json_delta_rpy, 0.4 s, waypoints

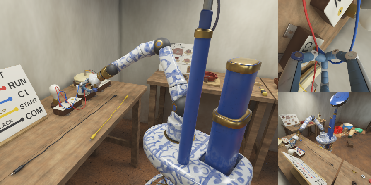R 691 192 75, 68 46 -57, 47 32 82, 0, tips 0 -6 129, 8 4 134, -8 5 133. Base. Camera -370 763 542, 64 -66 -39, -71 -70 3

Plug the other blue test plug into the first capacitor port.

{"arm": {"position": {"x": 0.9, "y": 0.2, "z": -15.2}, "rotation": {"roll": -0.1, "pitch": 0.4, "yaw": 0.0}, "thumb": {"thumb_x": 0.0, "thumb_y": 3.8, "thumb_z": -2.6}, "index": {"index_x": -15.8, "index_y": -9.1, "index_z": -12.6}, "middle": {"middle_x": 15.6, "middle_y": -9.2, "middle_z": -12.4}}}
